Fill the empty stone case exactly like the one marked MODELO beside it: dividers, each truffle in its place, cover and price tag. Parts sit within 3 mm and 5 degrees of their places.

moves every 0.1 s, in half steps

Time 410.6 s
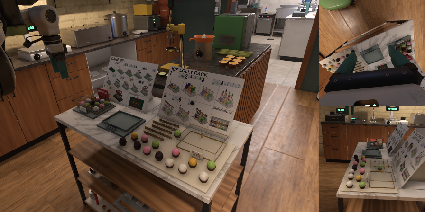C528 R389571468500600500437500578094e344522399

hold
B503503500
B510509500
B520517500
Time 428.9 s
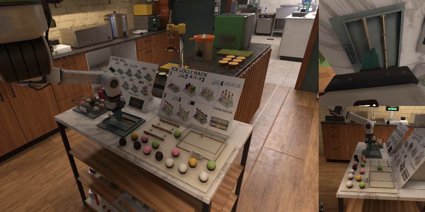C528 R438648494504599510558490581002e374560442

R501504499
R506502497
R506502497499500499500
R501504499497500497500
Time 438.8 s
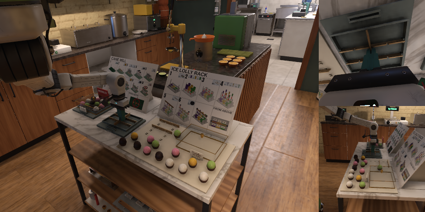C528 R441651498500600500419500558002e384569442

hold
R500502500
hold
hold
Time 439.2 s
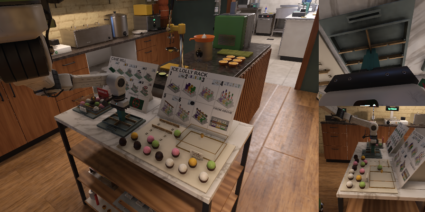C528 R441651498500600500419500558002e385569442

R500502500
R500504500500500500510
hold
hold
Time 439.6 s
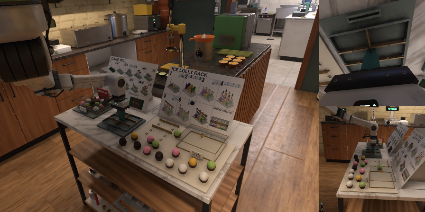C528 R441652498500600500419500558002e385569442

hold
hold
hold
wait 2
R500486500
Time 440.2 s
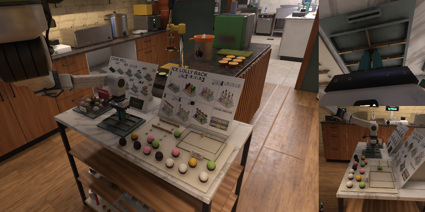C528 R441652498500600500419500558012e385569442

R501470499500502500516
R512458495500516500500
R524456488500532500500
R547466480500548500500e511472520
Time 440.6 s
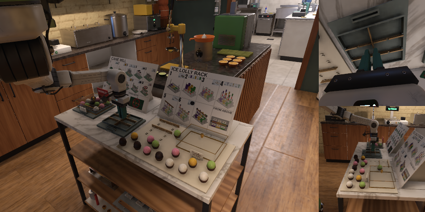C528 R444644497500600500426500567013e384566443

R566478471500560500500e523478522
R578486469500566500500
R579492467500566500500
R579496467500566500500
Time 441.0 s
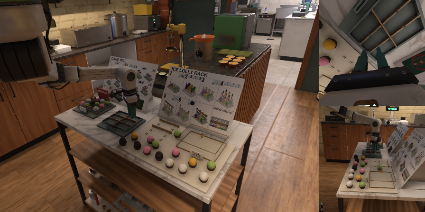C528 R459641490500600500463500593028e390563448

R578500466500566500500
R578500466500566500500
R579500467500566500500e556488519
R579502467500566500500
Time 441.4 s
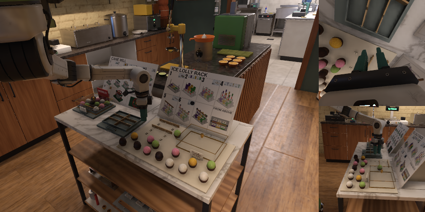C528 R475641483500600500512500599028e402562451

R578506469500566500500
R570510470500560500500
R558514474500552500500
R539518483500536500500
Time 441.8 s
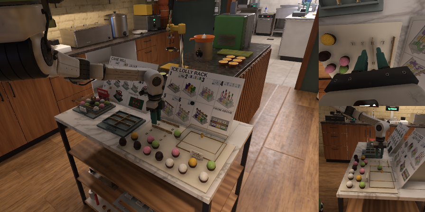C528 R490643477500600500553500585028e414561453

R522518491500520500500
R507510496
R501504499
hold
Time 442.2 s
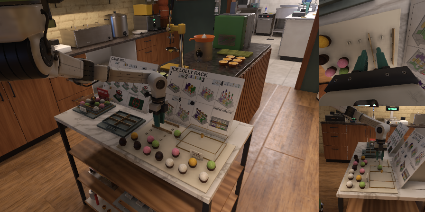C528 R493646476500600500561500580028e417563453

hold
hold
R500498500500502500500
hold
hold
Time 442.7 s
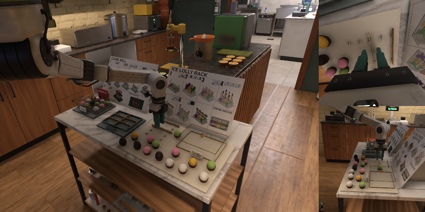C528 R493646476500600500561500579028e418563453

hold
R509516492500500500487
R515532486e519512494
R513534488e516512493
